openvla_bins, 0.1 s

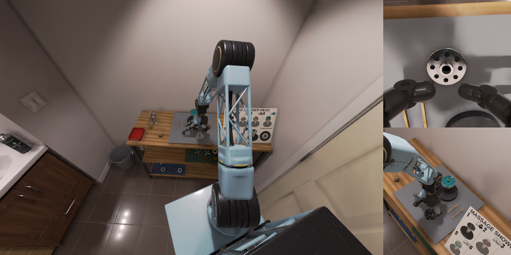R 72 24 1102, 0 68 73, -99 -11 10, 28, tips 0 -27 158, 30 124 157, 0 25 160, -30 124 157. Camera 908, 0 -68 -73

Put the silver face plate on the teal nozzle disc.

128 131 132 128 128 128 48 128 128 128 128 128 128 128 128 128 128 128 128
